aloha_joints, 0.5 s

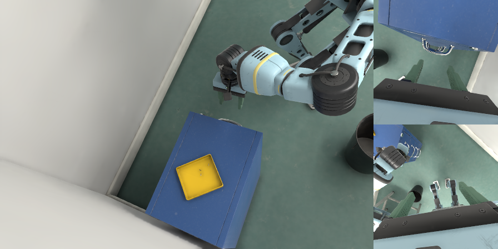R joints 163 3 -69 78 -61 115 -92, 431 29 1009, 0 0 -100, 0 -100 0, 110. L joints 141 39 -111 107 81 -79 -66, 571 217 638, 16 15 -98, 71 -70 0, 60. Torso joints 158. Camera 710 678 1562, 4 -44 -90, -91 36 -22
[2.462, 0.688, -1.930, 1.860, 1.407, -1.372, -1.158, 0.54, 2.849, 0.052, -1.212, 1.364, -1.059, 2.010, -1.610, 1.00, 0.158]

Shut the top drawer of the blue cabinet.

done
